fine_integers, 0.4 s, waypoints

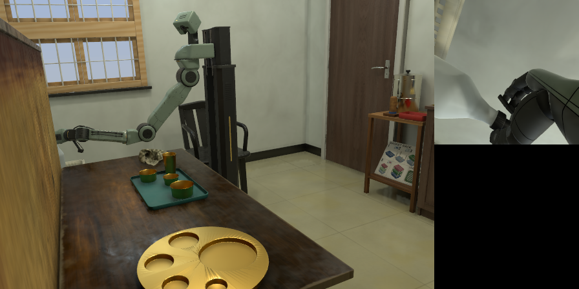R 874 -199 777, 25 -97 -8, 97 25 0, 57, tips 22 15 149, 31 93 150, 9 88 149, -14 50 69. Base. Camera 719 1914 1185, -37 -89 -25, -92 40 -5
87439,-19874,77662,10720,13799,-9940,5675,2192,1490,14894,3091,9349,15017,861,8801,14930,-1355,5048,6915,0,0,0

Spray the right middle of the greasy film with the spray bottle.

83799,-11722,81057,10037,14112,-9558,4190,1792,2190,14794,3056,8944,15020,828,8631,14897,-1353,5053,6908,-2,0,4
